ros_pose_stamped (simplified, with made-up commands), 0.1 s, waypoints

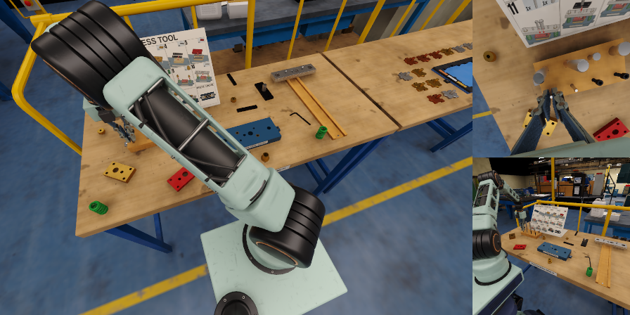R 539 334 66, 0 0 -100, 0 -100 0, 6. Base. Camera -15 111 626, 50 -18 -85, -34 -94 0
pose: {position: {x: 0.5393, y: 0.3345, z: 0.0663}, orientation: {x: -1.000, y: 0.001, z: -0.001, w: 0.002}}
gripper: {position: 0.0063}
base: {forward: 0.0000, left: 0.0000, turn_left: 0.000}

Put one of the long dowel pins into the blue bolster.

pose: {position: {x: 0.5393, y: 0.3345, z: 0.0863}, orientation: {x: -1.000, y: 0.000, z: 0.000, w: 0.000}}
gripper: {position: 0.0000}
base: {forward: -0.0001, left: -0.0001, turn_left: 0.000}
